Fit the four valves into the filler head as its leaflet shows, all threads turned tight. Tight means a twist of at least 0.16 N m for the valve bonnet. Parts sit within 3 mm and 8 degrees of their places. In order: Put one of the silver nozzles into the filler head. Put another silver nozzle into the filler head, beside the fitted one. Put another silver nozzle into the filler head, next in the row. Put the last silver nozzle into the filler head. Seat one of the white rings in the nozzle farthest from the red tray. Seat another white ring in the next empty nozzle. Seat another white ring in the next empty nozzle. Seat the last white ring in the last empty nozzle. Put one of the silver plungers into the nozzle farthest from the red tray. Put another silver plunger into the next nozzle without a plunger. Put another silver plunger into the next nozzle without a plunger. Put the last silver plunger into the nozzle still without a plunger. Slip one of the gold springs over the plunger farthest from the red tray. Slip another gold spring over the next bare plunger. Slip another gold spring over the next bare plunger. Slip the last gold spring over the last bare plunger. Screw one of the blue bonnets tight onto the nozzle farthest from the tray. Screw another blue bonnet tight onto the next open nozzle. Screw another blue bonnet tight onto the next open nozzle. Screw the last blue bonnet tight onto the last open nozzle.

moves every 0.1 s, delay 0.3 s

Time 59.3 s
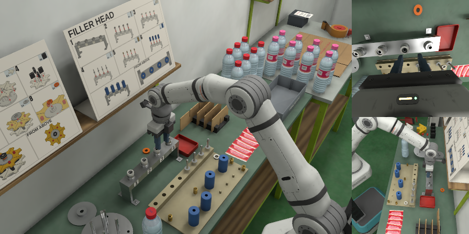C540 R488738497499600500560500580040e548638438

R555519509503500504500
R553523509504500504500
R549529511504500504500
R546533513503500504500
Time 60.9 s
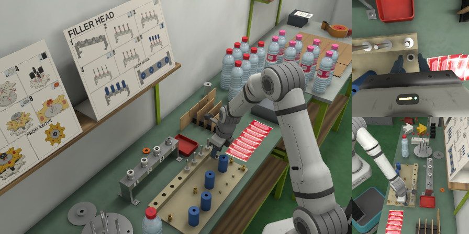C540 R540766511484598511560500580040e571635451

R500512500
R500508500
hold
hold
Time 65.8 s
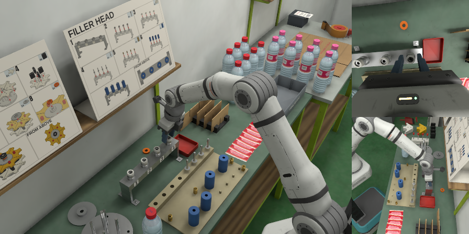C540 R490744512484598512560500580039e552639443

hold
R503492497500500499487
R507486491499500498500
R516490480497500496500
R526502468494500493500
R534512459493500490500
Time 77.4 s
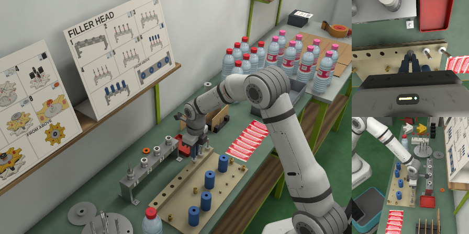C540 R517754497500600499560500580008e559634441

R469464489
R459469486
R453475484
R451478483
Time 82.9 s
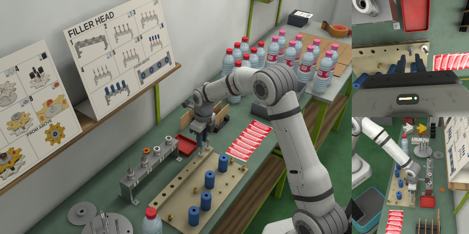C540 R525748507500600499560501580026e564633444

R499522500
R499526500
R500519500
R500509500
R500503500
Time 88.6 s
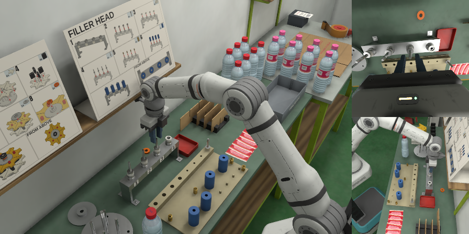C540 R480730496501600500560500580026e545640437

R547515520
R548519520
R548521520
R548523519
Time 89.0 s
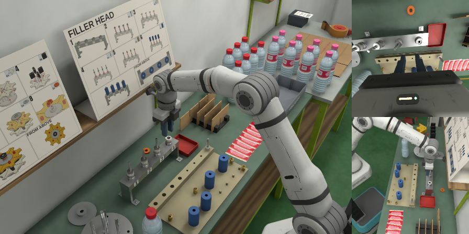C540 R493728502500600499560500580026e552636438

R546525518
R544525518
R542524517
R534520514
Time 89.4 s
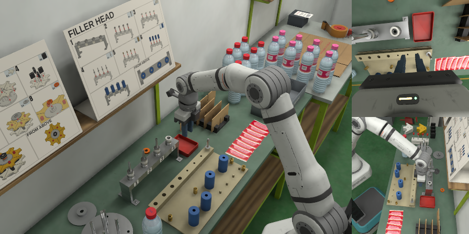C540 R512736510500600499560500580026e560634442

R525514510
R513507505
hold
R500500500
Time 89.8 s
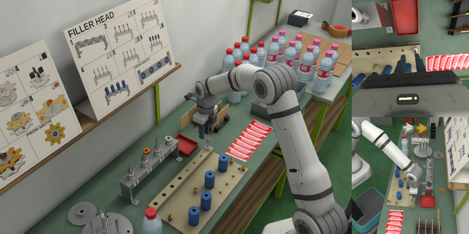C540 R529746516500600499560501580026e565635448

hold
hold
R500512500
R499522500
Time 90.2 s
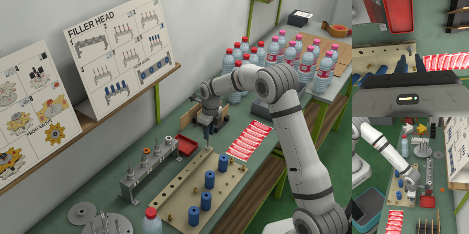C540 R532747517500600499560500580026e567636449

R499526500
R499518500
R501510499
hold
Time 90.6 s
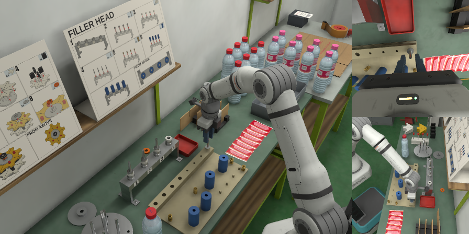C540 R532753517501600499560500580026e566638451

hold
hold
R500499500500500500475
hold
hold
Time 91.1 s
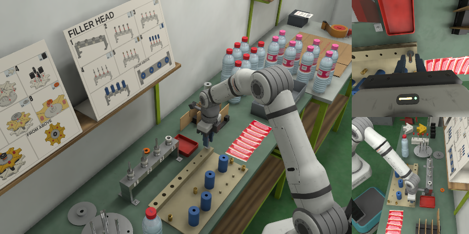C540 R532757517501600499560500580026e565640453

hold
hold
hold
hold
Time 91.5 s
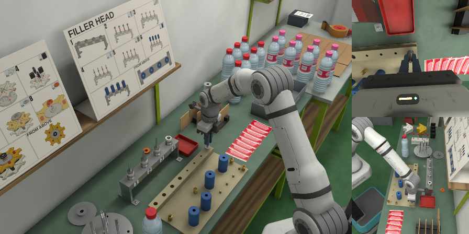C540 R532757517501600499560500580009e565640452

hold
R500495500
R500488500
R500480500
R498473500
R490465499
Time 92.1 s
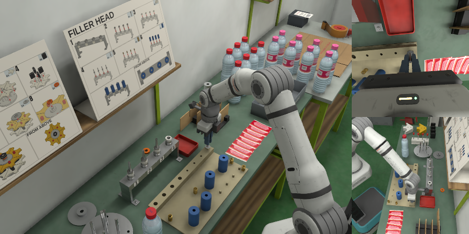C540 R532756517501600499560500580008e565639452

R480459497
R467460494
R457465493
R451472492
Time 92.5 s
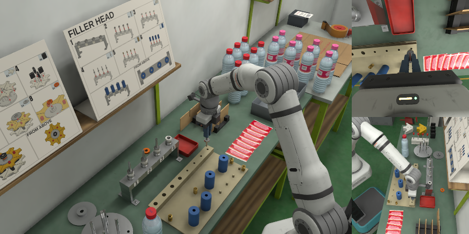C540 R530744517500600500560500580008e566636448

R448476492
R448480492
R449483492
R458489493
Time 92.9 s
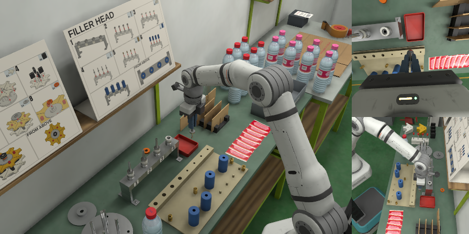C540 R513731514501600499560500580008e561635444

R469494495
R484497497
R494499499
hold
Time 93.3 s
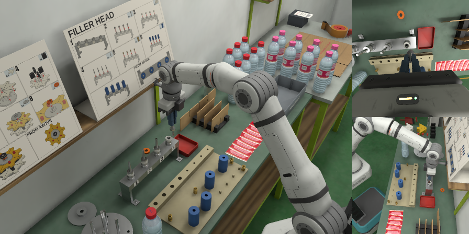C540 R494725512501600499560500580008e552639443

hold
hold
R500506500
R500512500
R500514500
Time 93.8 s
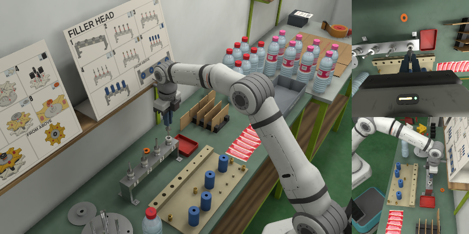C540 R491724511501600499560500580008e550641444

R500511500
R500514500
R500518501
R500518500
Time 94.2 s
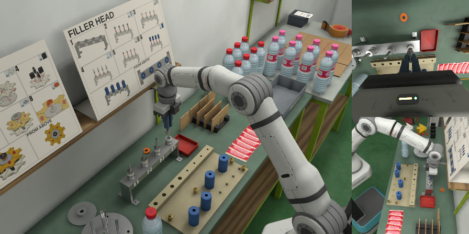C540 R491729511501600499560500580008e549641444

R501512500
R501506499
hold
R500501500
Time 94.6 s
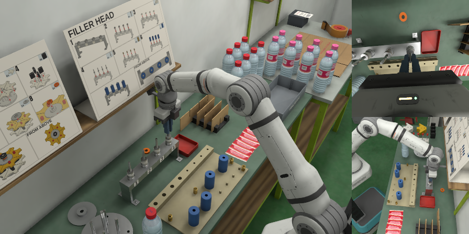C540 R491735511501600499560500580008e548643446

hold
hold
R500501500500500500518
hold
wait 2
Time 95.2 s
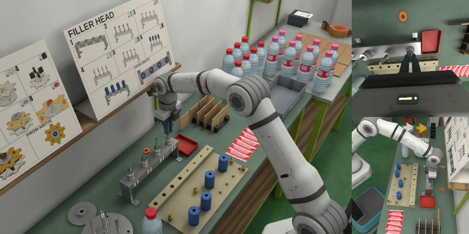C540 R491736511501600499560500580008e548643446

hold
hold
hold
hold
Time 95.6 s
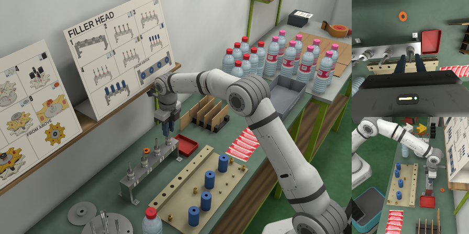C540 R491736511501600499560500580026e548643446

R500489500
R501479500500500500505
R507475498
R516481496
R530491493500499500500
R542500490500499500495
R551508487500498500500
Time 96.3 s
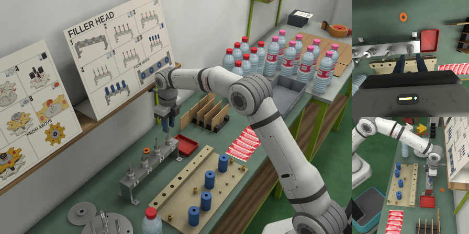C540 R491731511501600500560500580030e550641444

R554512486
R554516486499498499500
R553518486499498499505
R553521487500498500500
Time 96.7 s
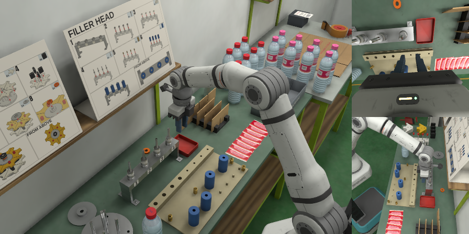C540 R507729507500600500559500581026e559633439

R552523487500498500500
R551525487500498499500
R550526487500498499500
R549529487500498500500
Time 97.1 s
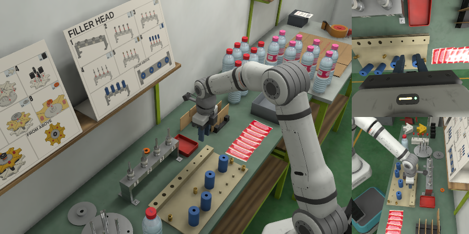C540 R529736502500600499556501583031e569626435

R548530488500498500500
R544533490
R540533491500499499500
R531529492
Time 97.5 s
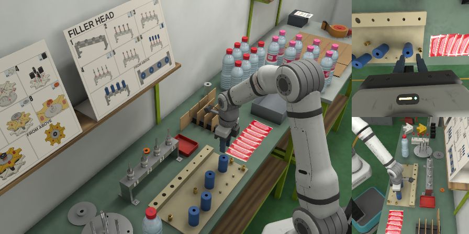C540 R549746496500600499554501584031e577624434

R522521495
R510512497
R503504499
R500500500
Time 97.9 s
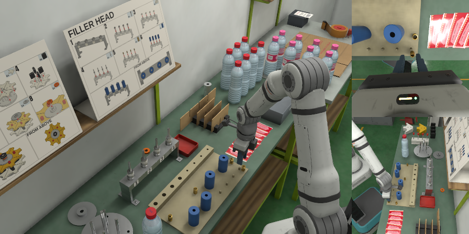C540 R565759492500600499553501585031e581626439

hold
hold
R500509501
R500518501
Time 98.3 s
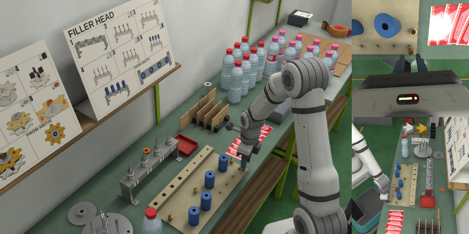C540 R568762491500600499553500585031e582626441

R500521501
R500515500
R500508499
hold
hold
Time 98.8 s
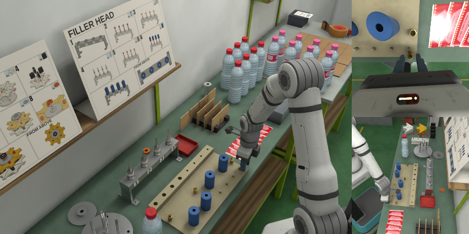C540 R567768492501600499553501585031e580629445

R500499500500500500470
hold
hold
hold
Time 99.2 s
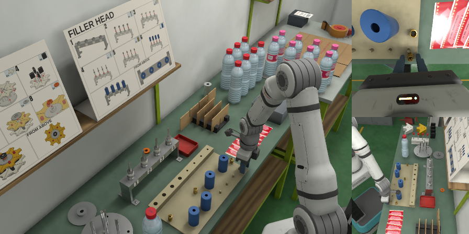C540 R567770492500600499553500585031e580630447

hold
hold
hold
hold
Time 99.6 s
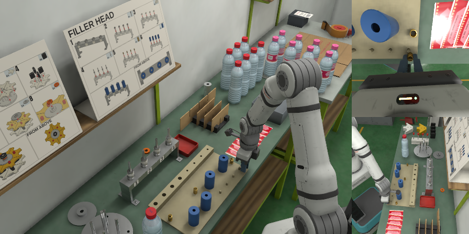C540 R568770492500600499553500585015e580630447

R499489500
R495477499
R485464496
R473460493
R462460491
R456465489499501500500
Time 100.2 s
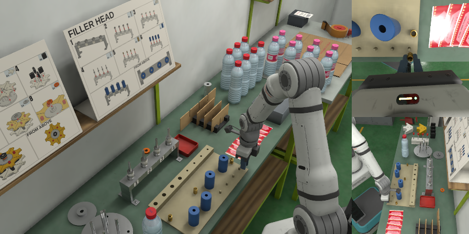C540 R566764491500600499553500585015e581628443

R452470487
R449474487500502501500
R447476487
R446478487500502500500
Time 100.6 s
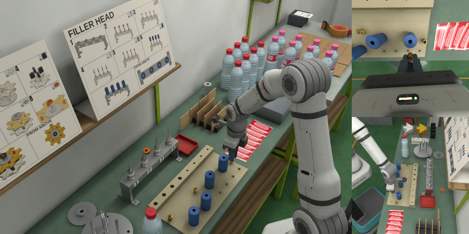C540 R553750488501600499553500585015e578622431

R446481486
R445483486499502500500
R445484486
R445484487500502501500
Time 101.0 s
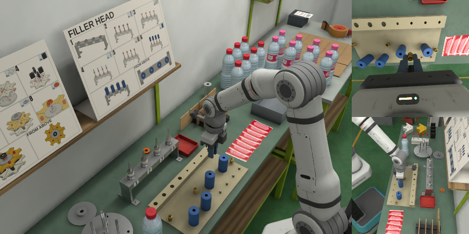C540 R530739483501600500555499583015e573621425

R444486487
R444487486500501501500
R444488486500501501500
R444488486500502501500
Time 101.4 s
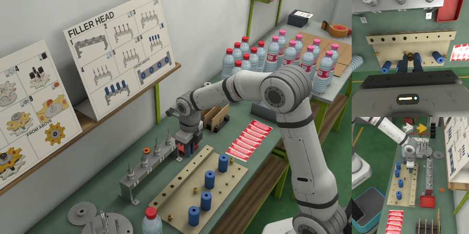C540 R508733477501600500557499582015e564623423

R444489486
R444490486
R445491487500501500500
R448492487
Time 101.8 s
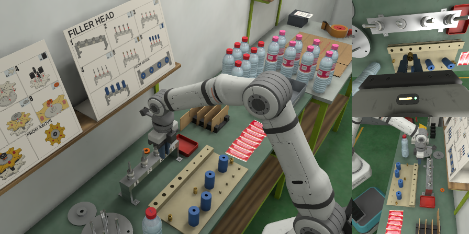C540 R485728472501600500559499581015e554627423

R457493490
R469495492
R484497496
hold
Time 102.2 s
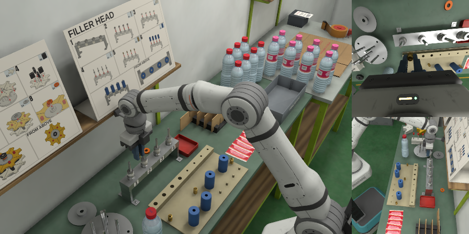C540 R464724467502600500560499580015e541635423

hold
hold
hold
R500506500
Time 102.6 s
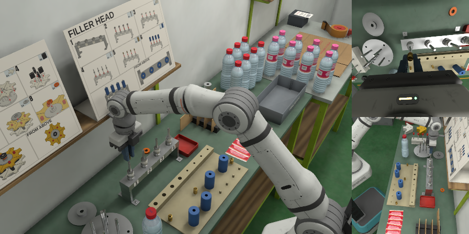C540 R458724465501600500560499580015e536639423

R500512500
R500513500
R500510500
R500512500
R500518500
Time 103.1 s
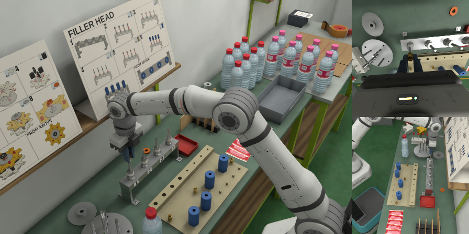C540 R458726465501600500560499580015e536639423

R500523500
R500524500
R500518500
R501511500
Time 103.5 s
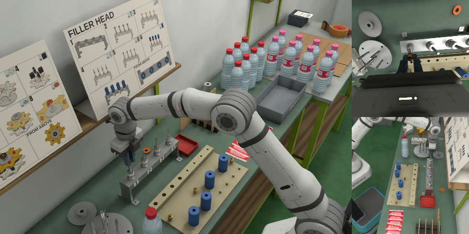C540 R458731465501600500560499580015e534640424

R500505500
hold
hold
R500501500500500500516
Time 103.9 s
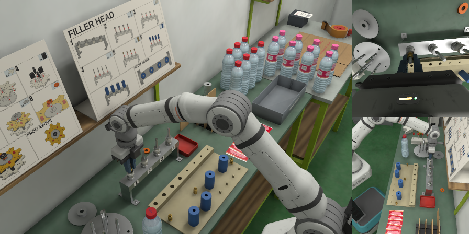C540 R458739465501600500560499580015e533643425

hold
hold
hold
hold
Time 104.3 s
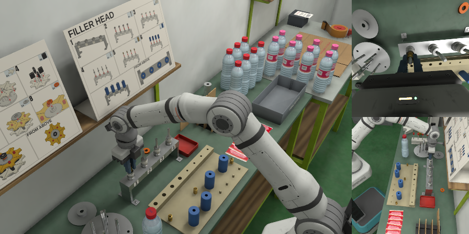C540 R458739465501600500560499580015e532643425

hold
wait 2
R500488500
R500477500
R501470499
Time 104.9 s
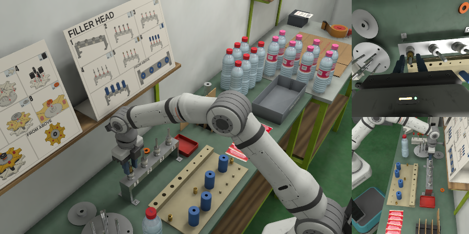C540 R458739465501600500560499580031e532643425

R504474497
R510488491
R519505485
R527520477
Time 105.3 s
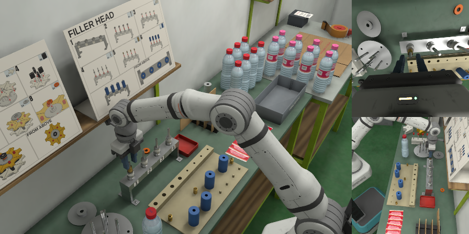C540 R458731465501600500560499580031e534641424

R532528473
R534534471
R534535471
R534536471
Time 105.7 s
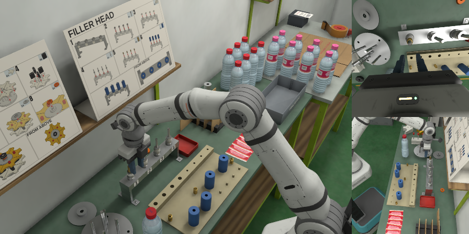C540 R466734458501600500560499580031e539635420

R534536470
R533536471
R530534473
R525527478
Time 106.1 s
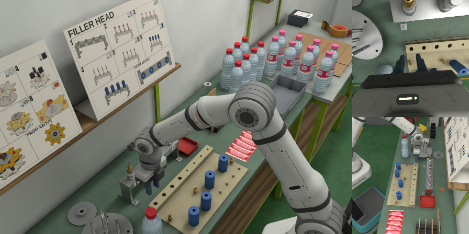C540 R480748446501600500560499580031e544630416

R519520484
R510510491
hold
hold
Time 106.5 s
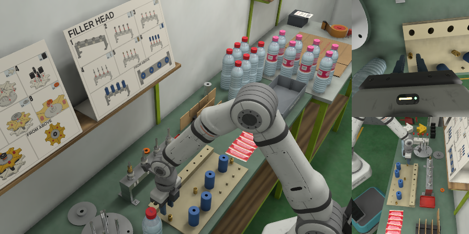C540 R491760436501600500560499580031e545629413

hold
R500510500
R500519500
R500521500
R500515500
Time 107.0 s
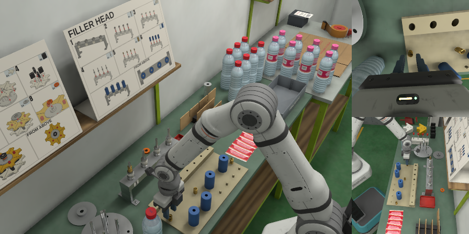C540 R493762435501600500560499580031e545629412

R500508500
R500503500
hold
R501499500500500500470
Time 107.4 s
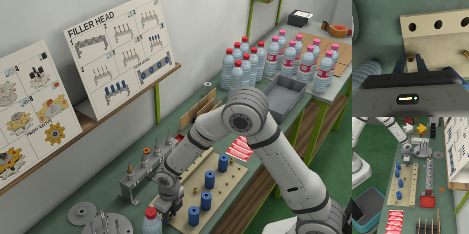C540 R493769435501600500560499580031e540633414

hold
hold
hold
hold
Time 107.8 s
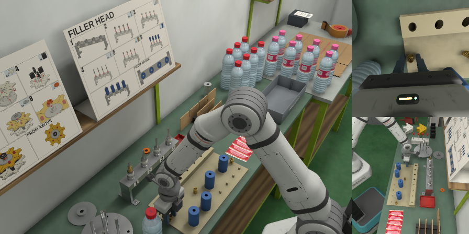C540 R493770435501600500560499580031e540633414

hold
hold
hold
R498489504
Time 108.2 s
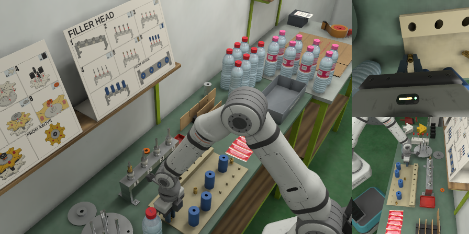C540 R493770435501600500560499580015e540633415

R495478510
R490466520
R486461529
R482457536
R481457538
R480457539
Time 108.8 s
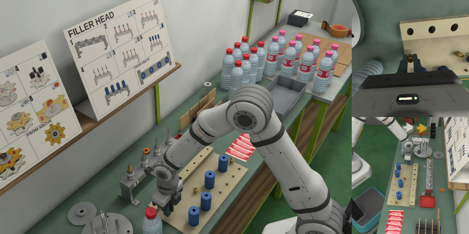C540 R492764437501600500560499580015e543630414

R479458539500500500500
R479460540
R478462541
R478465542
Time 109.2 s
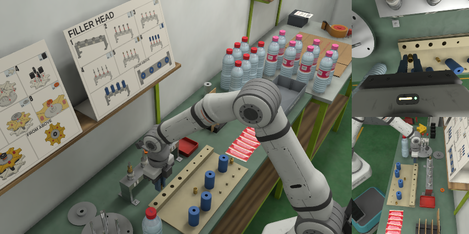C540 R483745453501600500560500580015e547629418

R477470541
R481480535
R485488527
R492495515
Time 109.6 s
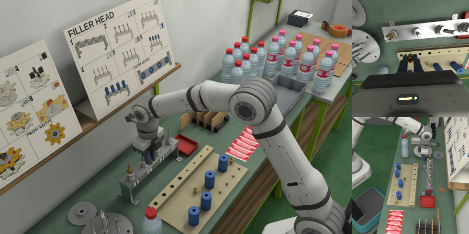C540 R476731467501600499560500580015e545632424

hold
hold
hold
R500506500
